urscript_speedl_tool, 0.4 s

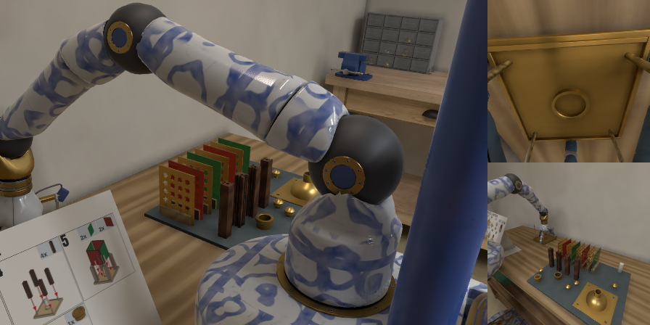R -397 529 703, -3 100 -3, 33 -2 -94, 142, tips 0 -101 135, 88 51 136, -76 49 141. Base. Camera 542, 2 39 92, 100 -6 0

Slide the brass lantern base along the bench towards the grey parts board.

speedl(in_tool([0.042, -0.025, -0.003, 0.01, -0.01, 0.29]), a=5)
rq_move(0)
set_thumb([0.000, 0.000, 0.000])
set_index([0.000, 0.000, 0.000])
set_middle([0.000, 0.000, 0.000])
set_base([0.000, 0.000, 0.000])
